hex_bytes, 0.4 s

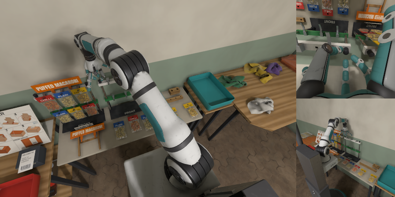R -318 597 627, 0 100 0, -86 -1 51, 31, tips 0 -23 147, 112 -37 129, 14 19 147, -13 19 146, -113 -37 129. Base. Camera 1007, 0 79 61, 100 0 0

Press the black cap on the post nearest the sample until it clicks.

7F97FF7F1800800800DCB8008418018008008007D97CF8008267CF800800800800800800800
